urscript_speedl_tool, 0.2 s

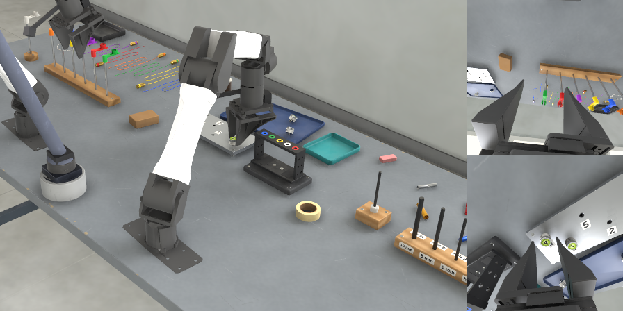R 26 847 1522, 2 100 1, -39 -1 92, 40. L -407 696 1705, 25 95 20, -64 1 77, 75. Camera 885, 1 51 86, 100 -3 0

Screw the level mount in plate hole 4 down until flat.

speedl(in_tool([0.003, 0.008, -0.002, -0.02, 0.03, -1.95]), a=5) # right
rq_move(120) # right
speedl(in_tool([0.000, 0.000, 0.000, 0.00, 0.00, 0.00]), a=5) # left
rq_move(0) # left
